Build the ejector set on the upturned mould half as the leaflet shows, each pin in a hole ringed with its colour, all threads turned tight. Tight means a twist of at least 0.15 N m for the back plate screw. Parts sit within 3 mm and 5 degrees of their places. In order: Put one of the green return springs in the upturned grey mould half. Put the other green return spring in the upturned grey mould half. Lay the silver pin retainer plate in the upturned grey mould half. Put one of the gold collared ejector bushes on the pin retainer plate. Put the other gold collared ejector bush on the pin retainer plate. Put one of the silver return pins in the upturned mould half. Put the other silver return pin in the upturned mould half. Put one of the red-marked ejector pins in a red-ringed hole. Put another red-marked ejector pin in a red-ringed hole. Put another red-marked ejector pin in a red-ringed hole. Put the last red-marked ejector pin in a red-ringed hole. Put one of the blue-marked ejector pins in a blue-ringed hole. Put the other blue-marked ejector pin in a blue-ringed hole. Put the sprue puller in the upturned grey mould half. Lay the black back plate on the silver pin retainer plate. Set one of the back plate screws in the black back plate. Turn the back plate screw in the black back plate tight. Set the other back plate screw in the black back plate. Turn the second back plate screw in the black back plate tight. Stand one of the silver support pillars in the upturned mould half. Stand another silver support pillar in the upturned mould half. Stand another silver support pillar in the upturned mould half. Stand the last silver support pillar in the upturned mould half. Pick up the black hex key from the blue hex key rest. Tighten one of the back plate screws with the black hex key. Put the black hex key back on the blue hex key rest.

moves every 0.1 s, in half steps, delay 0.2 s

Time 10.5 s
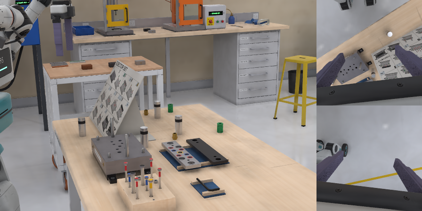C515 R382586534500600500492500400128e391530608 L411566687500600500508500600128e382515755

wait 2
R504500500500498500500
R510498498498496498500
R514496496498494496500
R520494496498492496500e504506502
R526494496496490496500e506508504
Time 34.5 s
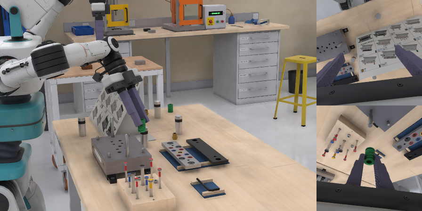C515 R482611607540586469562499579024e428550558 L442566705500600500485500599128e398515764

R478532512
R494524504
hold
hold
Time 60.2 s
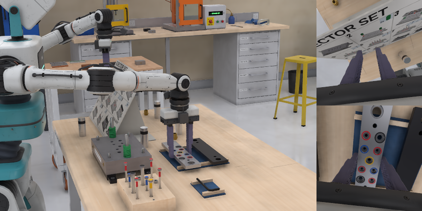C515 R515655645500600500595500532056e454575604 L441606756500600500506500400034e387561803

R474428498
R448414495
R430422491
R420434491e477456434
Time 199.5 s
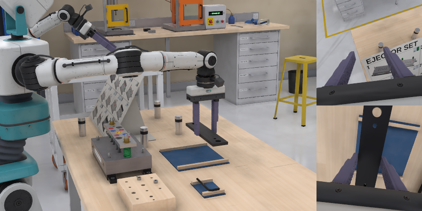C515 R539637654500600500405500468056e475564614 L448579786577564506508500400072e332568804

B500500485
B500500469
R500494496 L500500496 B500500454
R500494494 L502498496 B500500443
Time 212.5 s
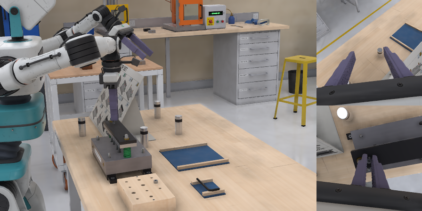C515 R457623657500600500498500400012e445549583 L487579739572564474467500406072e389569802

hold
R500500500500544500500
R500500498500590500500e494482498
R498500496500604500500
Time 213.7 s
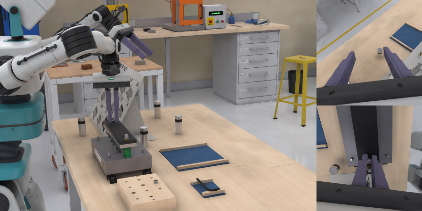C515 R456624656500600500400500502011e443542583 L487579739572564474467500406072e389568802

R496500502500600500510
R496500502500562500506
R498500500500522500500
Re496492502
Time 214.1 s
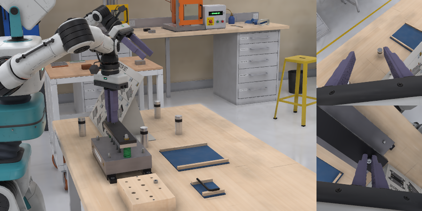C515 R455624656499600500436500577011e441537585 L487579739572564474467500406072e389569802

R498500504500490500500
R500500502500452500500
R504500498500414500500
R506500498500396500500
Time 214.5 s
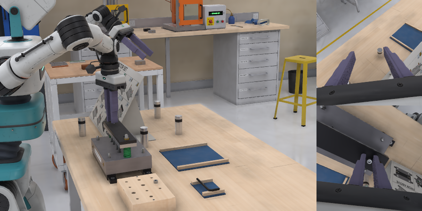C515 R455624656500600500437500578017e440536585 L487579738572564474467500406072e389569802

R504500500500392500500e508520492
R504500500500392500500
R504500500500394500500
R506500500500394502500e508520498
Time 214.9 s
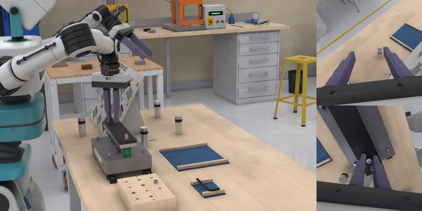C515 R456624656500600500401500516017e442541584 L487579738572564474467500406072e389569802

R504500502500394502500
R502500504500394500500e506514500
R502500504500394500500
R502500504500392500500
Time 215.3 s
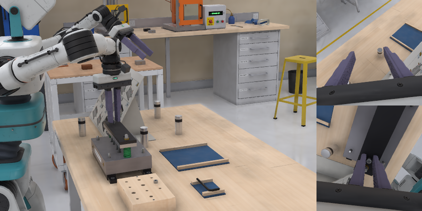C515 R457624656499600500421499439017e444546583 L487579738572564474467500406072e389569802

R502502504500400500483e506512502
R502500502500440500500
R500500502500480500500
R496500500
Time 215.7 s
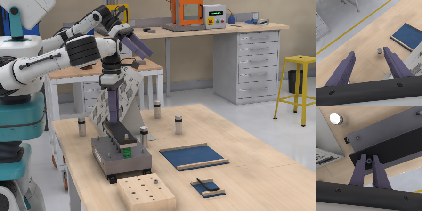C515 R457624657500600500489500401017e445549583 L487579738572564474467500406072e389568802

hold
hold
R498500500500508500500
R498500500500546500500
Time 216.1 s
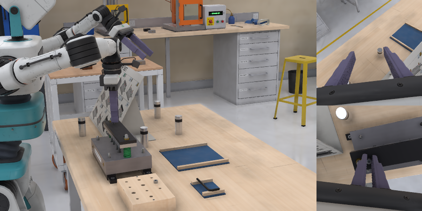C515 R458624657500600500498500400012e446549583 L487579738572564474467500406072e389568802

R496500498500586500500
R496500498500604500500e494486498
R494500498502608502500
R494500498502608502500e490480498
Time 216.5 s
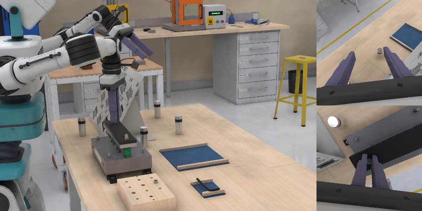C515 R458624656501600499465499406012e445548583 L487579738572564474467500406072e389568802

R494500500500608500500
R494500500500608500500
R494500502502606500500e492480502
R496500500500606500500
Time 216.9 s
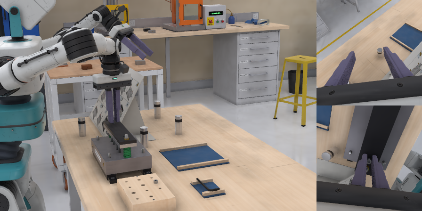C515 R457624655500600499407500462012e443544583 L487579738572564474467500406072e389569802

R496500502500606500500
R496500502500608500500e490476508
R496500502500600500510
R496500502500560500506
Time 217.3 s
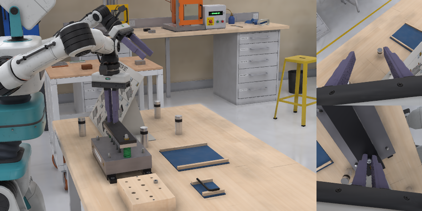C515 R456625656500600500409500542011e442540584 L487579739572564474467500406072e389569802

R498500500500520500500
hold
R500500502500492500500
R502500500500454500500
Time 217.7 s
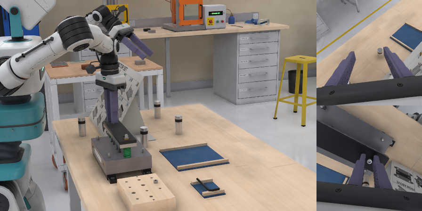C515 R455625656500600500439500579018e440537585 L487579738572564474467500406072e389569802

R504500498500412500500e508518492
R504500498500396500500
R504500500500394500500
R504500500500394502500e508522496
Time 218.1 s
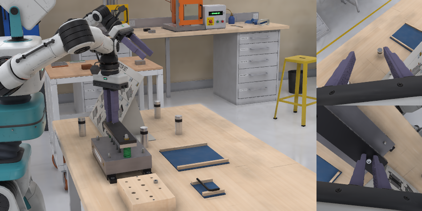C515 R455625656500600500415500553017e441539584 L487579738572564474467500406072e389569802

R506500500500394500500
R504500500500394500500e506516498
R502500502500392500500
R504500504500392500500
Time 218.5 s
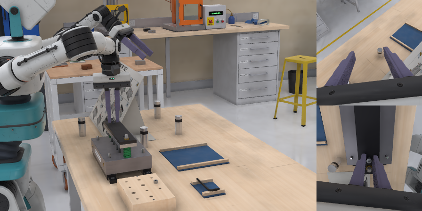C515 R457624656500600500403500475017e443544583 L487579739572564474467500406072e389569802

R504500504500394500500e506514502
R502500504500394500500
R500500504500402500483
R500500502500440500500
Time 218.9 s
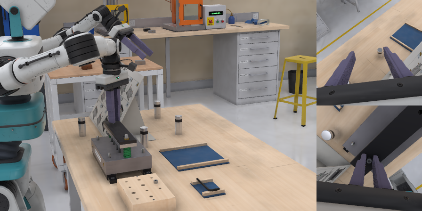C515 R457624656500600500452500412017e445548583 L487579739572564474467500406072e389569802

R498500500500478500500
R498500502500496500500
R498500500500508500500
R498500498500546500500e496488502
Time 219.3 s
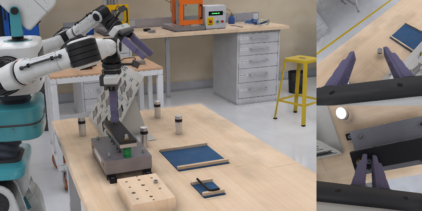C515 R458624657500600500498500400012e446550583 L487579738572564474467500406072e389569802

R498500498500588502500
R496500498500604502500
R496500498500606500500e494482502
R496500498500606500500
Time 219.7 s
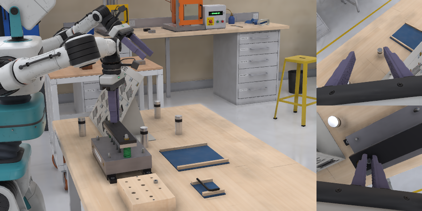C515 R457624656500600500465500407012e445548583 L487579738572564474467500406072e389569802

R496500498500606500500
R496500498500608500500e492478502
R496500500500608500500
R496500500500606500500
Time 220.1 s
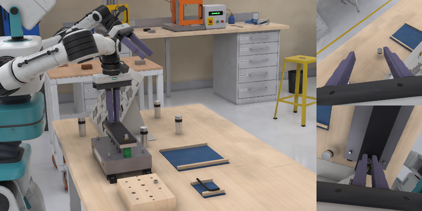C515 R457625656500600500408500462011e444545583 L487579738572564474467500406072e389569802

R496500502500606500500e490476506
R496500502500606500500
R496500502500600500500
R498500502500562500500
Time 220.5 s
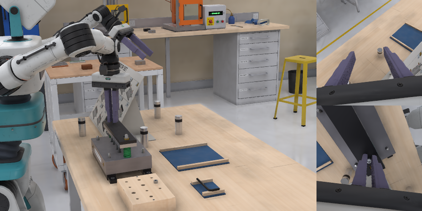C515 R456625656499600500409499542011e442540584 L487579738572564474467500406072e389569802

hold
hold
R500500500500500500500
R500500500500500500510
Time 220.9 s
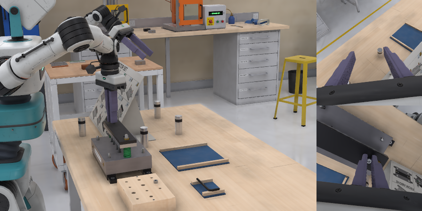C515 R455625656500600500439499579011e441537585 L487579739572564474467500406072e389569802

R500500500498500500506
R500500500498492500500
R500500498500454500500
R502500498500414500500e506514494
R504502498500396500500
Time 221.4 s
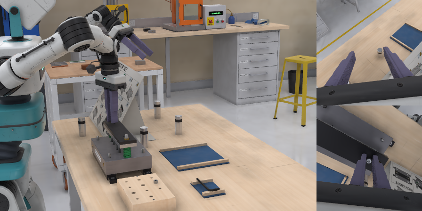C515 R455624656500600499433500574018e441537585 L487579739572564474467500406072e389569802

R506500498500394500500
R504500500500394500500e506520496
R506500500500394500500
R504500502500394500500
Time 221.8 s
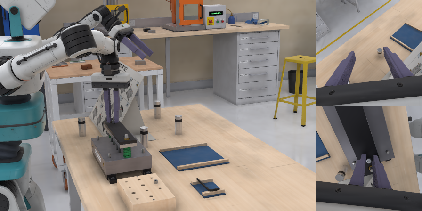C515 R456625656500600499400500505017e443542584 L487579739572564474467500406072e389568802

R504500502500394500500e506516498
R504500504500392500500
R502500504500392500500
R502500504500394500500e506514500
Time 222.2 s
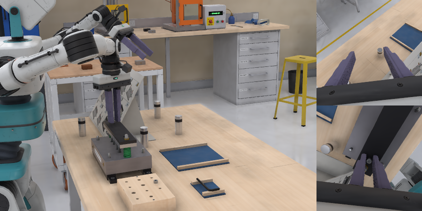C515 R457625656501600500436500424017e444547583 L487579739572564474467500406072e389569802

R502500504500402500483
R500500504500440500500
R500502500500480500500
hold
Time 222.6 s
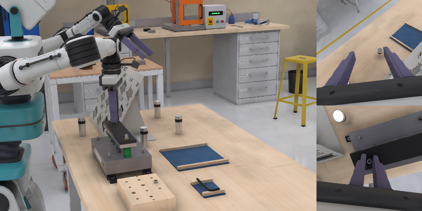C515 R458624657501600500496500400015e446550583 L487579739572564474467500406072e389568802

R498502500500508500500
R496502500500546500500
R496502498500586500500e494482500
R496502498500604500500
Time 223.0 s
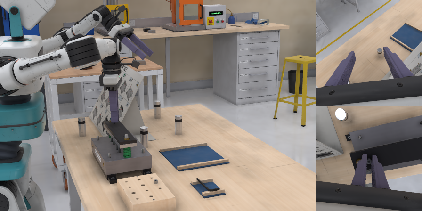C515 R458624657501600500483500401012e445550583 L487579738572564474467500406072e389569802

R494502498500608502500
R494502498502608502500e492482500
R496502500502608500500
R496502498500608500500
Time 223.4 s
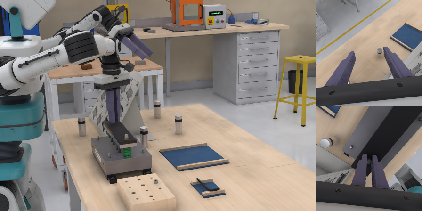C515 R457625656500600499424500435011e444547583 L487579738572564474467500406072e389569802

R496502500500606500500
R496502500500606500500e492478508
R496502502500608500500
R496502502500608500500
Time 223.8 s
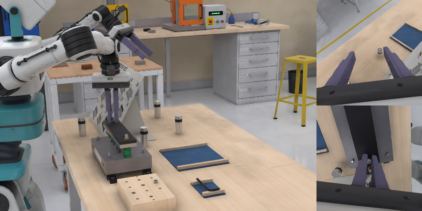C515 R456625656500600499401500512011e443543583 L487579739572564474467500406072e389569802

R496502502500598500510
R498502502500560500506e494482506
R498502500500520500500
hold
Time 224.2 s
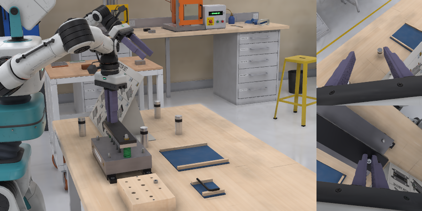C515 R455625656500600500436500576011e441538585 L487579739572564474467500406072e389569802

hold
hold
R502498502500492500500
R504498500500454500500
